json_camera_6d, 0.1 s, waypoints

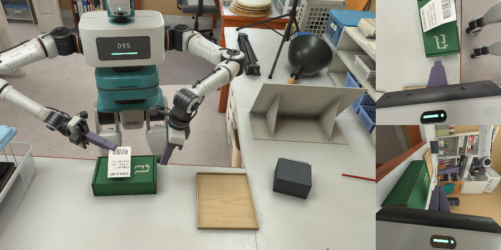R -267 81 1072, 90 37 -24, 5 -63 -77, 0. L -82 125 1045, -30 76 58, -8 -62 78, 0. Base. Camera 871, 4 -78 -62
{"right": {"position": [-0.267, 0.081, 1.072], "rotation": [0.436, -0.682, 0.587, 0.054, -0.631, -0.774], "gripper": 0.000}, "left": {"position": [-0.082, 0.125, 1.045], "rotation": [-0.952, -0.184, -0.245, -0.080, -0.621, 0.779], "gripper": 0.000}, "base": [0.000, 0.000, 0.000]}

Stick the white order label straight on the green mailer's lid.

{"right": {"position": [-0.267, 0.081, 1.071], "rotation": [0.436, -0.682, 0.587, 0.054, -0.631, -0.774], "gripper": 0.000}, "left": {"position": [-0.082, 0.123, 1.045], "rotation": [-0.952, -0.183, -0.245, -0.081, -0.621, 0.779], "gripper": 0.000}, "base": [0.000, 0.000, 0.000]}
